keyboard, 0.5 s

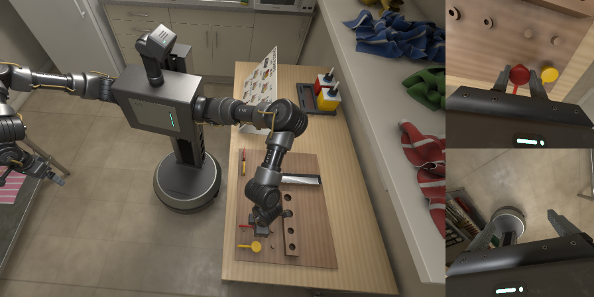R -671 795 365, 0 100 0, -97 0 25, 110. L 155 886 211, 0 100 0, -7 0 -100, 38. Base. Camera 949, 2 84 55, 100 -2 0

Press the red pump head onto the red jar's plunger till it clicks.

L> r11 x9
